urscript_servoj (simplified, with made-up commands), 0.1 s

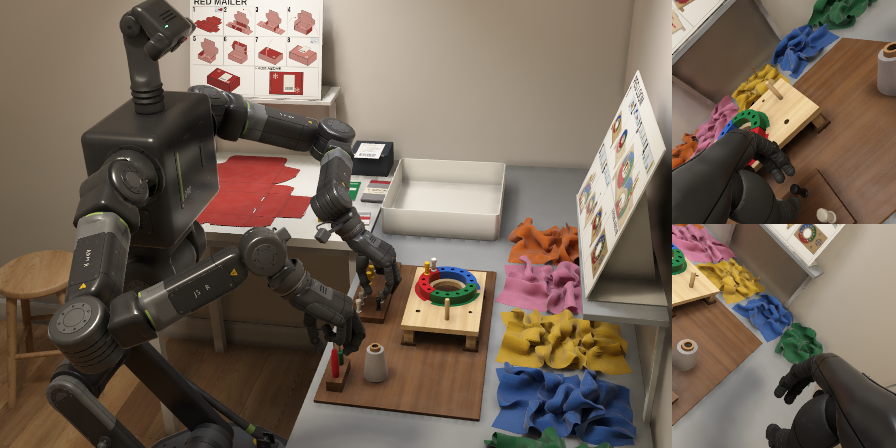R joints 34 67 -22 114 63 -75 22, 456 -351 210, 0 0 -100, 98 18 0, 30, tips 15 24 124, 23 69 126, 6 69 125, -10 40 66, -21 39 59. L joints 66 30 -88 110 30 -77 77, 452 46 73, 0 0 -100, -99 14 0, 22, tips 15 -28 125, 24 -65 126, 6 -65 126, -10 -40 66, -21 -39 59. Torso joints 332. Base. Camera 767 -1459 1039, -23 86 -46, 97 23 -5
right: servoj([0.5953, 1.1749, -0.3893, 1.9940, 1.1080, -1.3022, 0.3796])
right: rq_move(176)
right: set_thumb([0.015, 0.024, 0.124])
right: set_index([0.023, 0.069, 0.126])
right: set_middle([0.006, 0.069, 0.125])
right: set_ring([-0.010, 0.040, 0.066])
right: set_little([-0.021, 0.039, 0.059])
left: servoj([1.1497, 0.5303, -1.5357, 1.9285, 0.5235, -1.3506, 1.3504])
left: rq_move(196)
left: set_thumb([0.015, -0.028, 0.125])
left: set_index([0.024, -0.065, 0.126])
left: set_middle([0.006, -0.065, 0.126])
left: set_ring([-0.010, -0.040, 0.066])
left: set_little([-0.021, -0.039, 0.059])
set_torso([0.332])
set_base([0.000, 0.000, 0.0000])

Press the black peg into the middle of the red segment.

right: rq_move(177)
right: set_little([-0.022, 0.039, 0.059])
left: servoj([1.1324, 0.5265, -1.5433, 1.9141, 0.5033, -1.3360, 1.3537])
left: rq_move(224)
left: set_thumb([0.016, -0.034, 0.123])
left: set_index([0.023, -0.062, 0.125])
left: set_middle([0.006, -0.062, 0.125])
left: set_ring([-0.010, -0.040, 0.065])
set_base([0.000, 0.000, -0.0001])
